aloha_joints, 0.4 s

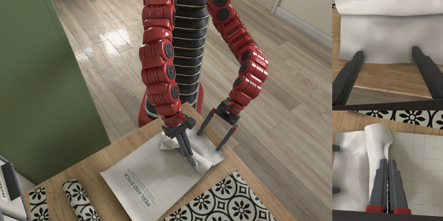R joints -65 32 30 -7 24 -16 122, 700 161 871, 33 42 -84, 75 -66 -4, 2. L joints 17 4 18 26 69 -25 141, 608 230 815, 61 -40 -68, -55 -83 0, 80. Torso joints 678. Camera 1039 149 1595, -56 -11 -82, -19 98 0
[0.291, 0.068, 0.323, 0.454, 1.211, -0.442, 2.465, 1.00, -1.132, 0.564, 0.521, -0.115, 0.426, -0.274, 2.134, 0.02, 0.678]

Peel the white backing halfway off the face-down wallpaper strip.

[0.270, 0.068, 0.324, 0.448, 1.191, -0.440, 2.466, 1.00, -1.254, 0.608, 0.604, -0.134, 0.323, -0.281, 2.037, 0.02, 0.677]
